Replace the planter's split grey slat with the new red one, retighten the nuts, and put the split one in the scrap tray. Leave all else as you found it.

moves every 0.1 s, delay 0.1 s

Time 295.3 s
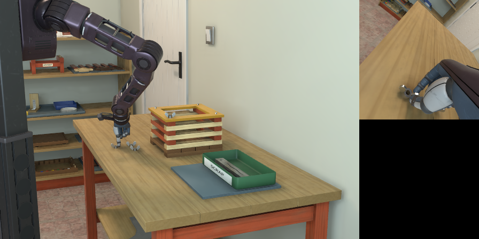C513 R443628713500600500489500599000t513532603i514548604m505536561r491534554l482533549e476535655

Rt500497501i500503501m500500502r500500502l500500501
Rt500502500i500499500m500500502r500500502
Rt500503499i500498499m500500499r500501499l501500500
Ri500496499r500500497l501500498
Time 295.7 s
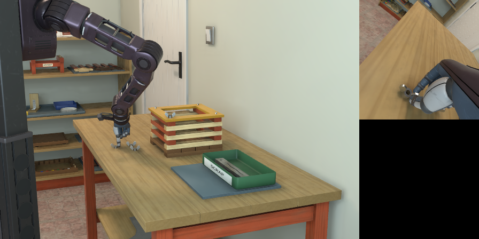C513 R443628713500600500489500599000t513531604i514548605m505536561r492534555l482533549e476535655

Rt500503499
Rm500500497r500500498l500500498
R499497501r500501498
R499491501
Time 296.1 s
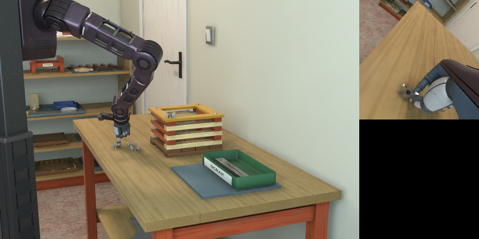C513 R443628713500600500489500599000t513533603i514546604m505536558r492534552l482533547e476535655

R499486500l500501499
R499483500t501503499r500501499
R499486500m500501499l500501499
hold
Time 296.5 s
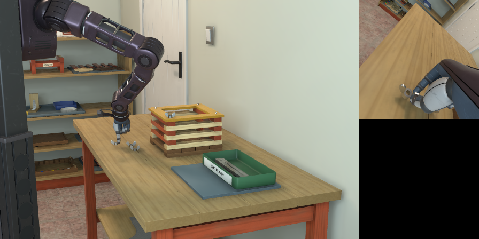C513 R443623713500600500489500599000t513533603i514546604m505537557r492535550l482534546e478533654

Rt500503499
hold
hold
R504486502
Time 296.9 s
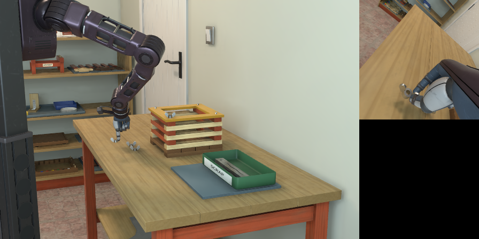C513 R443621713500600500489500599000t513533603i514546604m505538556r492535550l482534545e478531654

R509471504501501500500e509475498
R516456506501502500500e512463494
R521449508500503500500e511459488
R524445509500503501500e507462480
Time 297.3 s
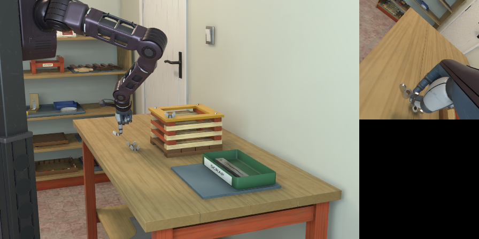C513 R446612714500600501490499600000t513533603i514546604m505538556r492535550l482534545e481524653

R524443509500504501500i500497499e504464477
R525444510501504501500e501469476
R527448511500504501500e499475479
R537462514501505501500e499481486
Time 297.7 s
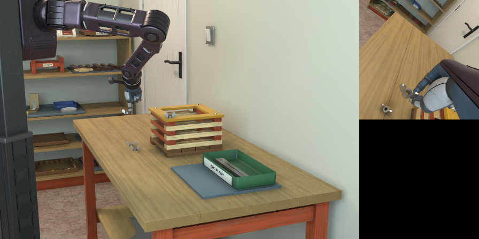C513 R456591718499600501495499600000t513533603i514546604m505538556r492535550l482534545e483510645

R547478517501506501500e500488496
R555490520501507501500e501494504
R557496521501507502500
R558498522501508501500e503499518
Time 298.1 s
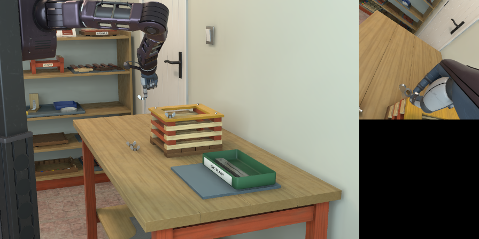C513 R473580723498600502503498600000t513533603i514546604m505538556r492535550l482534545e483504642

R557499521501508501500e503501521
R557499521501508501500
R557499521502508501500
R557501520502508501500
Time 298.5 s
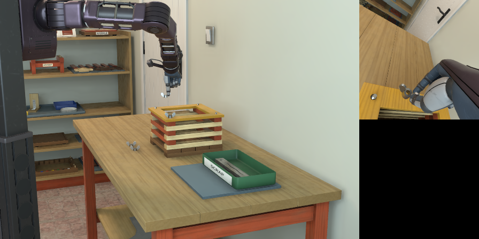C513 R496580731496600504513497599000t513533603i514546604m505538556r492535550l482534545e484504650

R557501520501507501500
R555503519501507501500
R548505518501507500500
R529513511501505500500
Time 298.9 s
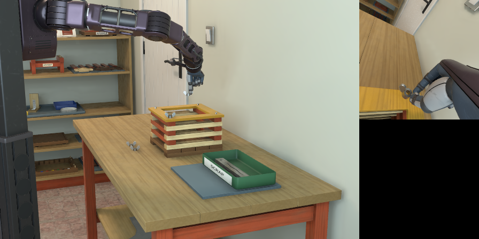C513 R518580739494600506523495597000t513533603i514546604m505538556r492535550l482534545e483512662

R511518505
R501515500
hold
hold
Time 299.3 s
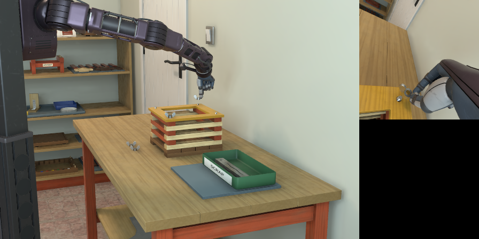C513 R526586742494600508527494596000t513533603i514546604m505538556r492535550l482534545e481520672

hold
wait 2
R498498499
hold
R498498500
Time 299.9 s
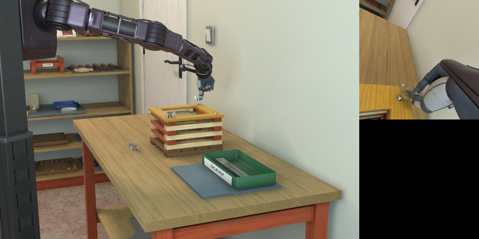C513 R526586742494600508527494596000t513533603i514546604m505538556r492535550l482534545e480520672

hold
hold
hold
R498501499
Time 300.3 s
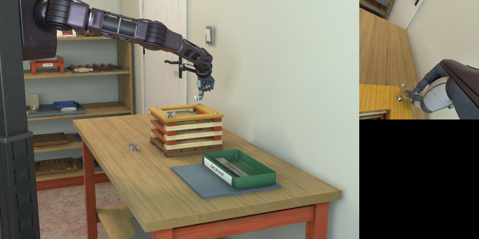C513 R526586742494600508527494596000t513533603i514546604m505538556r492535550l482534545e481520672

R497504499501501501500
R497506499501502501500
R497505499501503501500
R498504499
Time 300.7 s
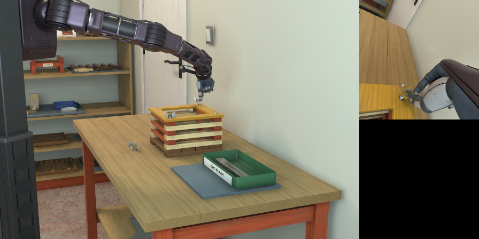C513 R526587742493599509529494596000t513533603i514546604m505538556r492535550l482534545e480521672

R498503499
R498503500
R498502500
R499501500
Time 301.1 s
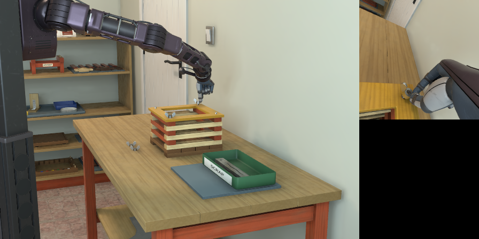C513 R526589742493599509530494595000t513533603i514546605m505538556r492535550l482534545e480522672

Rt500502500
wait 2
Rt500501499i500498499
Rt500500499i500501500
Rt500498500i500502500
Rt500497500i500503500
hold
Rt500497500i499503500m500500501r500500501l500500501
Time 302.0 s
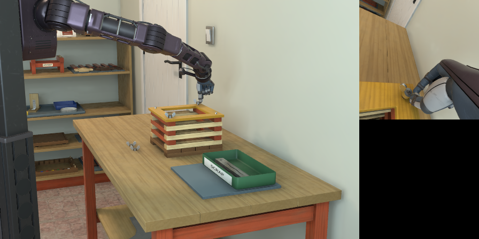C513 R526590742493599509530494595000t513531604i514548604m505538556r492535550l482534545e480522672

R497499500t500495501i499505501m500500502l500499502
R496498501t500495501i499505501r500500502l500499503
R495498501500503499500t500493501i499506501m500500502l500499503
R495498501498510499500i500505500m500500502r500500502l501499502
R493499502496515498500t500494500i500506500l500500501e506477498
